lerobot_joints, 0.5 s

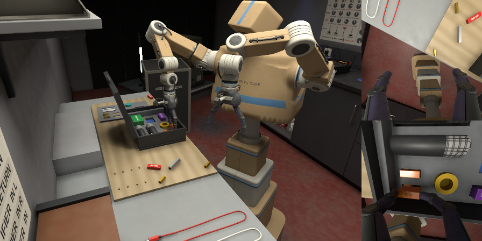R joints -42 135 26 137 -45 3 -74, 286 -316 73, 5 8 -100, -50 -86 -10, 43, tips 0 -58 146, 0 2 141. L joints 133 -7 -119 76 -67 48 -99, 405 59 228, 0 0 -100, 0 -100 0, 126, tips 0 75 146, 0 -74 147. Torso joints 510. Base. Camera 1200 458 686, -71 -55 -45, -61 79 -1
{"right_j1.pos": -41.7, "right_j2.pos": 135.2, "right_j3.pos": 26.3, "right_j4.pos": 137.0, "right_j5.pos": -44.7, "right_j6.pos": 2.6, "right_j7.pos": -74.1, "right_grip.pos": 34, "right_thumb_x.pos": 0.0, "right_thumb_y.pos": -57.8, "right_thumb_z.pos": 145.8, "right_index_x.pos": 0.0, "right_index_y.pos": 1.9, "right_index_z.pos": 140.8, "left_j1.pos": 132.5, "left_j2.pos": -6.5, "left_j3.pos": -119.0, "left_j4.pos": 76.0, "left_j5.pos": -67.5, "left_j6.pos": 47.8, "left_j7.pos": -98.6, "left_grip.pos": 100, "left_thumb_x.pos": 0.0, "left_thumb_y.pos": 74.6, "left_thumb_z.pos": 146.0, "left_index_x.pos": 0.0, "left_index_y.pos": -74.0, "left_index_z.pos": 146.6, "t1.pos": 509.6, "forward.pos": 0.0, "left.pos": 0.0, "turn_left.pos": 0.0}

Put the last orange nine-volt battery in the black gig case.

{"right_j1.pos": -43.2, "right_j2.pos": 135.9, "right_j3.pos": 26.6, "right_j4.pos": 136.8, "right_j5.pos": -44.1, "right_j6.pos": 1.8, "right_j7.pos": -74.1, "right_grip.pos": 23, "right_thumb_x.pos": 0.0, "right_thumb_y.pos": -49.8, "right_thumb_z.pos": 146.7, "right_index_x.pos": 0.0, "right_index_y.pos": -7.6, "right_index_z.pos": 135.4, "left_j1.pos": 132.5, "left_j2.pos": -6.5, "left_j3.pos": -119.0, "left_j4.pos": 76.0, "left_j5.pos": -67.5, "left_j6.pos": 47.8, "left_j7.pos": -98.6, "left_grip.pos": 100, "left_thumb_x.pos": 0.0, "left_thumb_y.pos": 74.6, "left_thumb_z.pos": 146.0, "left_index_x.pos": 0.0, "left_index_y.pos": -74.0, "left_index_z.pos": 146.6, "t1.pos": 509.6, "forward.pos": 0.0, "left.pos": -0.1, "turn_left.pos": 0.0}
